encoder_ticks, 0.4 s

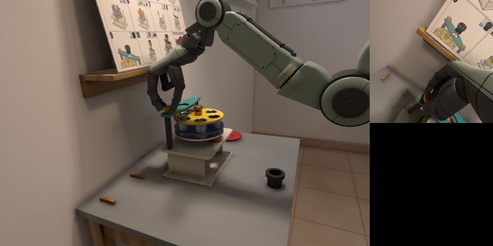R joints 23 23 106 5 -89 -6, 661 -201 230, 5 -1 -100, 96 -26 5, 18, tips 19 36 148, 31 74 150, 8 73 150, -13 51 68. Torso joints 657. Camera 500 439 397, 17 -93 -32, -99 -15 -6
2305,2304,3252,2104,1041,1981,18,19,36,148,31,74,150,8,73,150,-13,51,68,657

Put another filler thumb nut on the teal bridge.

2305,2302,3248,2104,1049,1981,4,21,54,143,30,65,147,7,65,146,-13,51,68,657
